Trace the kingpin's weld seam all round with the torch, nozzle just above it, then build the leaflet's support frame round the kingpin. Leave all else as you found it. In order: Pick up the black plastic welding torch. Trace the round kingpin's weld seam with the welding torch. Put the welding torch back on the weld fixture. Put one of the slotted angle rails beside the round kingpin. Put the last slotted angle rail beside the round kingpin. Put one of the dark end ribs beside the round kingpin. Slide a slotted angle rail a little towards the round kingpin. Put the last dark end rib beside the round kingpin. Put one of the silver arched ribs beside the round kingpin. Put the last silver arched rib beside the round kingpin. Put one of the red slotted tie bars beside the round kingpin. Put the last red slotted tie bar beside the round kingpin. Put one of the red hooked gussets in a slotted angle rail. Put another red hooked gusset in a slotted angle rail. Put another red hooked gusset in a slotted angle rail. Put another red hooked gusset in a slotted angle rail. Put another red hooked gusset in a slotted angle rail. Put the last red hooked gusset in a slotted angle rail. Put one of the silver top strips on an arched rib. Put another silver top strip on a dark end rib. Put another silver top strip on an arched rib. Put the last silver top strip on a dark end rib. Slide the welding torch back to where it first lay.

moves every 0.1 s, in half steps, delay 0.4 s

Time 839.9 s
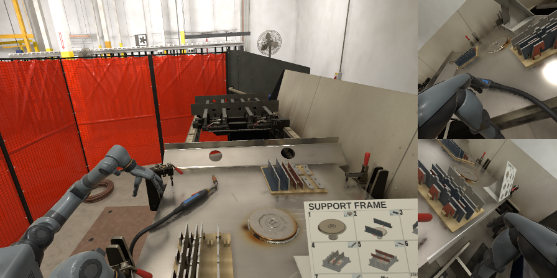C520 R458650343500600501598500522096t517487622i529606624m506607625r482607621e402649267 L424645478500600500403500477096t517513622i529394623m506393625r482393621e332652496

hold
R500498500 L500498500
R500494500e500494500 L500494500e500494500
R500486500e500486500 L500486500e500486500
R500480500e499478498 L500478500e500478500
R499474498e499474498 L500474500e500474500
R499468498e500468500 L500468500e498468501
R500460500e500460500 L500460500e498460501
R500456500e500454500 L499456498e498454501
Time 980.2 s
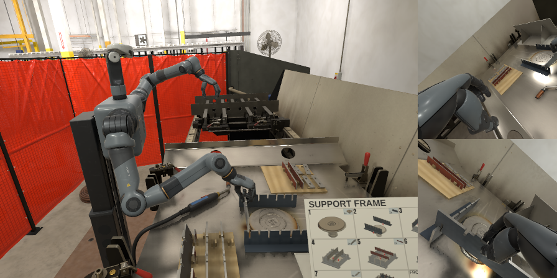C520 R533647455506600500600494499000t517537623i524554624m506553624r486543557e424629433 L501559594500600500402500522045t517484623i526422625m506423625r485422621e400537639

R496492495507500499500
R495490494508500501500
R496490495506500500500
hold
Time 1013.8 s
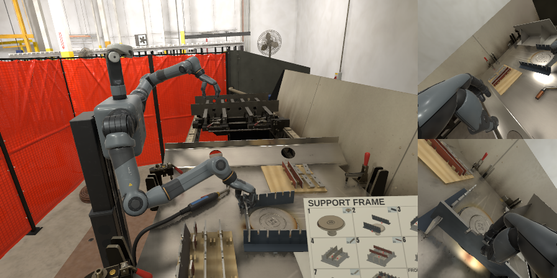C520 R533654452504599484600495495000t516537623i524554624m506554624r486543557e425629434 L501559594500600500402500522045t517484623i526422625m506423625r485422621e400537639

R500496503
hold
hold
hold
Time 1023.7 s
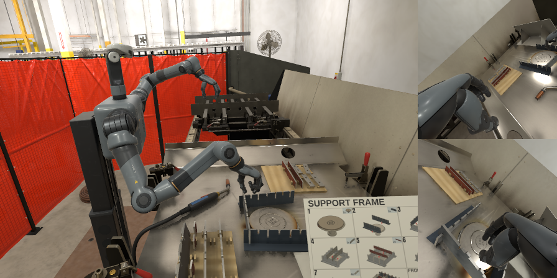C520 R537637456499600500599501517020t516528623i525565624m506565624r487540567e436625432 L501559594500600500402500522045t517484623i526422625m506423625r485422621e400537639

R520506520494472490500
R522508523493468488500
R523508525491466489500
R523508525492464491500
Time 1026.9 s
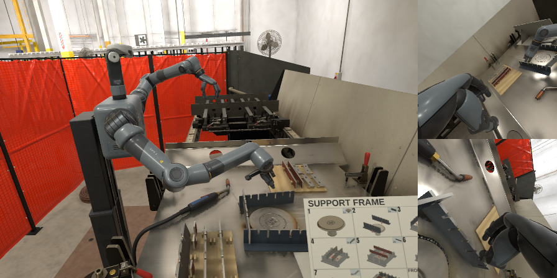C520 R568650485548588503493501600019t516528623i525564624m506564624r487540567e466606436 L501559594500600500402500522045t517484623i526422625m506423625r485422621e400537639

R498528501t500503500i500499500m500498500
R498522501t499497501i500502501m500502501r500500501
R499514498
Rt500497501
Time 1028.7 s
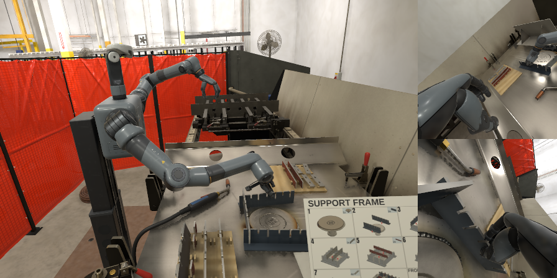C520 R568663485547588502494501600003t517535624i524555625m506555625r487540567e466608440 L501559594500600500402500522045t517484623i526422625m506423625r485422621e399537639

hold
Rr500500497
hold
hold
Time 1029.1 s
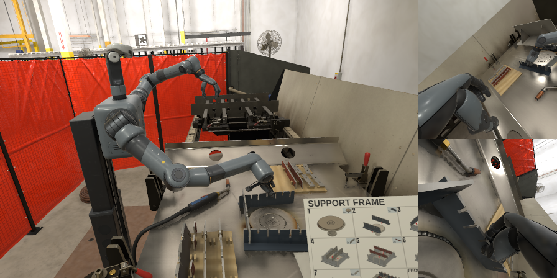C520 R568663485547588502494501600000t516539623i524555624m506555624r487540564e466608440 L501559594500600500402500522045t517484623i526422625m506423625r485422621e400537639

R500500500500502500500r500501497
R499500498500504500500
R498500494500504500500
R498500491500506500500
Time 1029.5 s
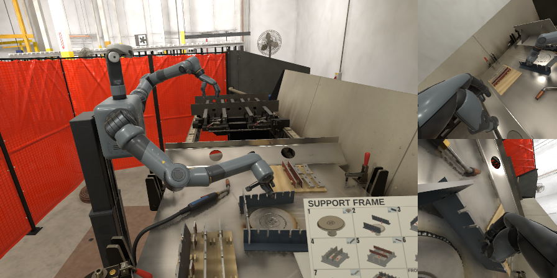C520 R568663485547588502494501600000t516539623i524555625m506555624r487541560e466608440 L501559594500600500402500522045t517484623i526422625m506423625r485422621e400537639

R497500487500508500500r500501499
R496500485500510500500
R494500484500510500500
R494500484500510500500
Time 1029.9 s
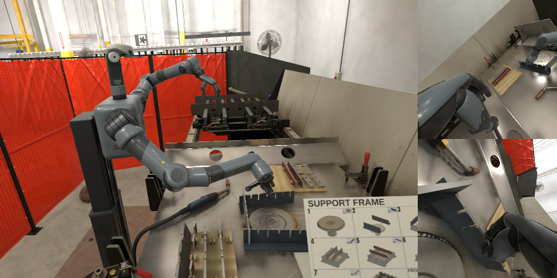C520 R568663484547588502496500600000t516539623i524555625m506555624r487541557e466608440 L501559594500600500402500522045t517484623i526422625m506423625r485422621e400537639

R496500485500510500500
R497500487500508500500 L499498498
hold
R498500494497504500500
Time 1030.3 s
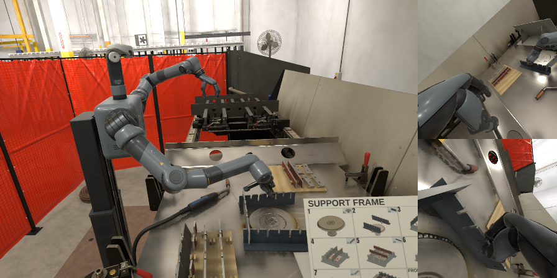C520 R568663483547588499502500600000t516539623i524555625m506556624r486542556e464610438 L501559595500600500402500522045t517484623i526422625m506423625r485422621e399537639

R499500496 L499500498
hold
R500500497500500500500
hold
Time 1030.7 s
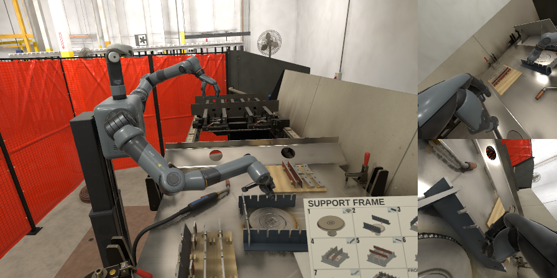C520 R567663480547588497507500600000t516539623i524555625m506556624r486542556e462611437 L501559594500600500402500522045t517484623i526422625m506423625r485422621e400537639

hold
Rt506527487i499485493
hold
hold
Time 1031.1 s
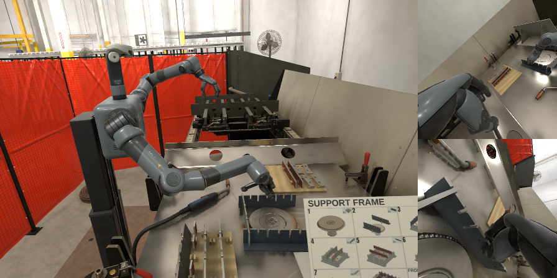C520 R567663480547588496508501600000t516539623i524555625m506556624r486542556e462611437 L501559594500600500402500522045t517484623i526422625m506423625r485422621e400537639

hold
R499500498
Rt504521491i499488495m500489494
Rt501507498i500496499m500496499
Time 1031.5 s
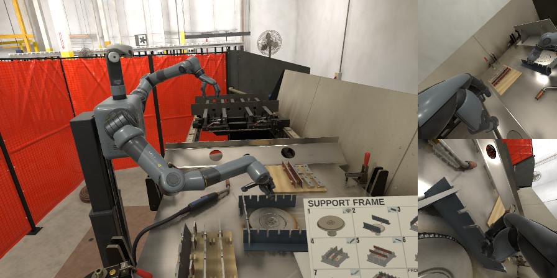C520 R567663480547588496508501600000t517539623i524555624m506556624r486542556e462611437 L501559594500600500402500522045t517484623i526422625m506423625r485422621e400537639

Rt500499500i500501500m500501500
Rt500499500i500501500
Rt500499500i500502500m500502500
Rt500498500i500502500m500502500
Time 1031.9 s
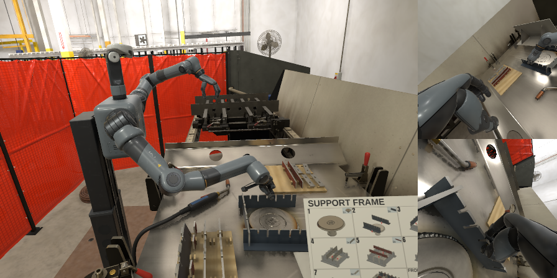C520 R567663480547588496508501600000t517539623i524555624m506556624r486542556e462611437 L501559594500600500402500522045t517484623i526422625m506423625r485422621e400537639

Rt500495500i500505500m500505500r500499502
Rt500495500m500505500r500499505
Rm500503500r500500506
Rr500499506
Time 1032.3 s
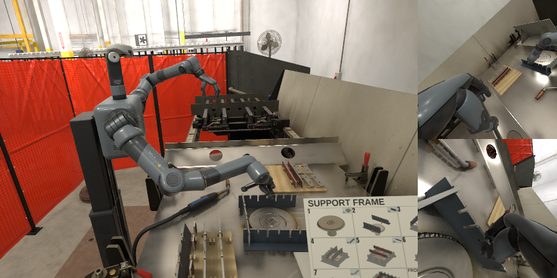C520 R567663480547588496508501600004t516537623i524558625m506558625r486542556e462611436 L501559594500600500402500522045t517484623i526422625m506423625r485422621e400537639

R500496500r500499505
R500484500r500499504
R500468500
R499454498
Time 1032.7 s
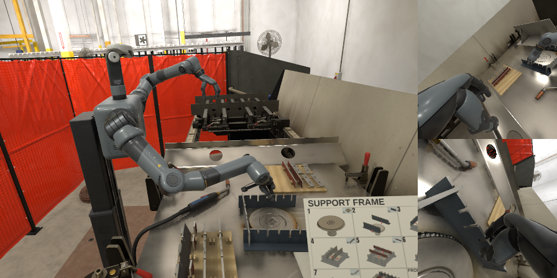C520 R567663480547588496508501600014t516532623i525562625m506563625r487541561e462611436 L501559594500600500402500522045t517484623i526422625m506423625r485422621e400537639

R499446498
R493442495
R489444491501502502500
R488462489504512505500
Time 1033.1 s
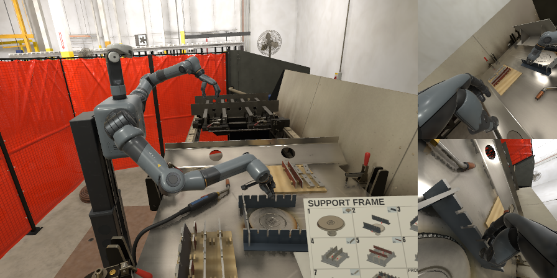C520 R567660480547588496508501600015t516532623i525563625m506563625r487541566e462610436 L501559594500600500402500522045t517484623i526422625m506423625r485422621e400537639

R488480489507522505500
R484490487509530508500
R480490486511532509500
R477492482508534509500
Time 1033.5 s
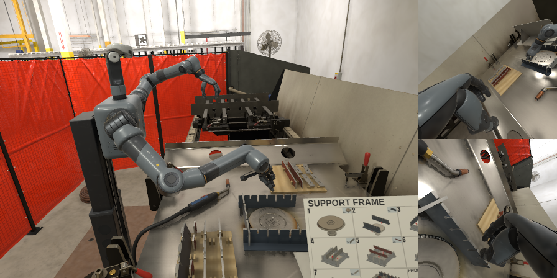C520 R566648479547588496508501600015t516532623i525563625m506563625r487541566e461608432 L501559594500600500402500522045t517484623i526422625m506423625r485422621e400537639

R476494481508534509500
R475494479511534509500
R476494478511534509500
R476494478508534509500
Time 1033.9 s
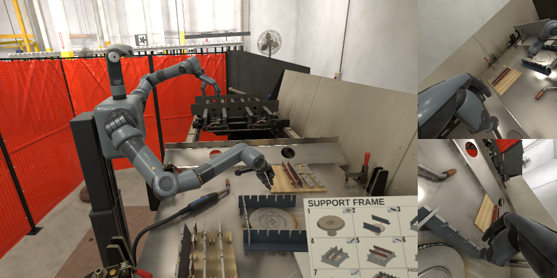C520 R562644476541591493528495596015t516532623i525563625m506563625r487541566e457611429 L501559594500600500402500522045t517484623i526422625m506423625r485422621e400537639

R476492478508536509500
R475494479509534511500e472522508
R475494479511534509500
R475494479509534508500
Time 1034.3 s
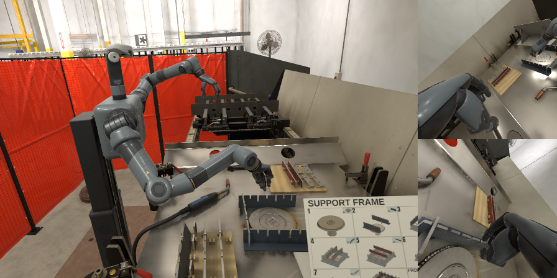C520 R557643472532594490551492585015t516532623i525563625m506563625r487541566e450615427 L501559594500600500402500522045t517484623i526422625m506423625r485422621e400537639

R474494478508534509500
R475494477509534511500
R476492478509534511500
R475494479509534511500
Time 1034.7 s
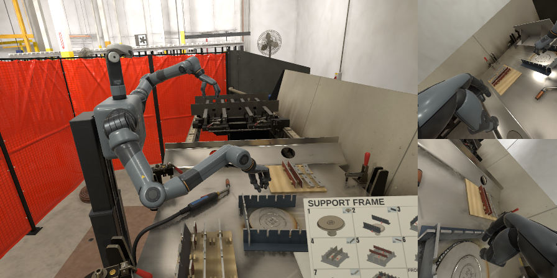C520 R551642467522597489572491569015t516532623i525563625m506563625r487541566e444619428 L501559594500600500402500522045t517484623i526422625m506423625r485422621e400537639

R476494478508534509500
R476494478508532509500
R476494481508532509500
R479496481508528509500
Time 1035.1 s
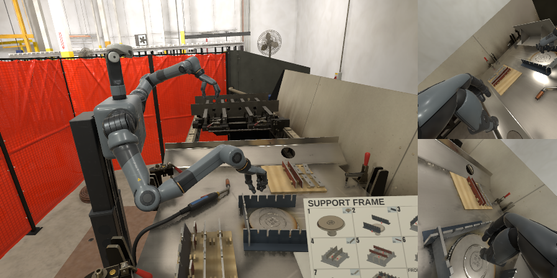C520 R545640462512599492588493547015t516532623i525563625m506563625r487541566e440622429 L501559594500600500402500522045t517484623i526422625m506423625r485422621e400537639

R481496484506522508500
R487496488504516505500
R491498492503512503500
hold
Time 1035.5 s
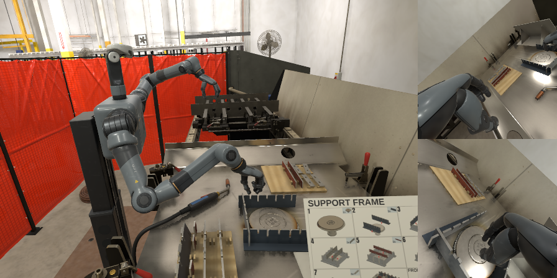C520 R540639457504600496597497524015t516532623i525563625m506563625r487541566e436625431 L501559594500600500402500522045t517484623i526422625m506423625r485422621e400537639

hold
R500500500500500500500
hold
R499500498i500499500m500499500
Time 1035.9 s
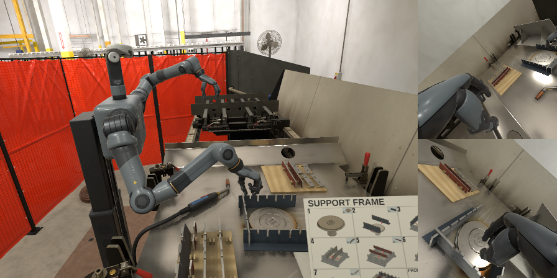C520 R537638455500600500599500511015t516532623i525563625m506563625r487541566e434626432 L501559594500600500402500522045t517484623i526422625m506423625r485422621e400537639

R487500490
R472500479500502500500
R455502468500504500500
R442504460500504500500
R432504450500504500500
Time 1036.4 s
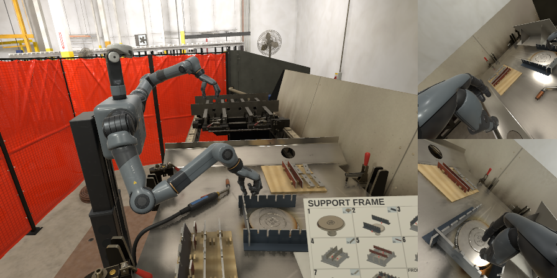C520 R536638455500600500600500510014t516532623i525562625m506562625r487541566e434626432 L501559594500600500402500522045t517484623i526422625m506423625r485422621e400537639

R427504444500504500500
R424506444501504502500
R422506445501504502500
R424506447500506500500
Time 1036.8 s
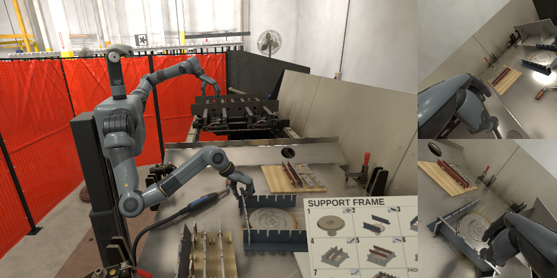C520 R526639447500600500600500508014t516532623i525562625m506562625r487541566e425627429 L501559594500600500402500522045t517484623i526422625m506423625r485422621e400537639

R424506444498506501500
R424506444500504503500
R424506444501504502500
R424506444500504500500
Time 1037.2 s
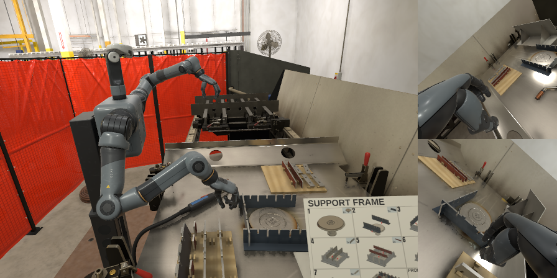C520 R510639435500600500600500505014t516532623i525562625m506562625r487541566e407627426 L501559594500600500402500522045t517484623i526422625m506423625r485422621e400537639

R422506445500506500500e423480523
R424504447e428478526
R424506447498504501500e432474528
R433518452498504501500
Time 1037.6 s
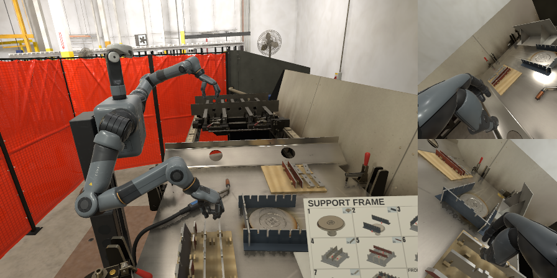C520 R493640423500600500600500501014t516532623i525562625m506562625r487541566e389624427 L501559594500600500402500522045t517484623i526422625m506423625r485422621e400537639

R447530461500504500500
R468538477
R487536490
R499524498
